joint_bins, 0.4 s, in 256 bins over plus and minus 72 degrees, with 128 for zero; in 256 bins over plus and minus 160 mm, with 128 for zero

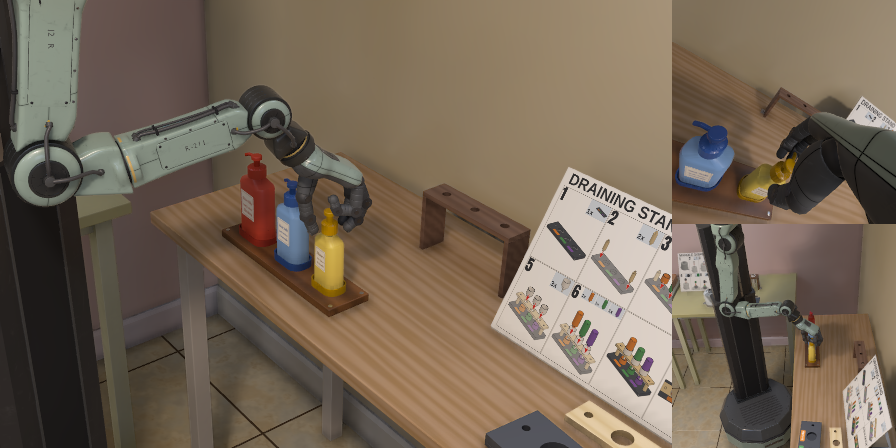R joints -50 -16 118 -1 -65 1, 316 306 149, 0 -1 -100, 66 75 -1, 41, tips 19 26 149, 31 86 150, 8 86 150, -13 49 80. Torso joints 836. Base. Camera 962 -1043 983, -37 79 -49, 90 43 2

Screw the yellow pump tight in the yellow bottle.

144 133 124 162 118 70 92 128 128 128 128 128 128 128 128 128 128 128 128 128 128 128 128
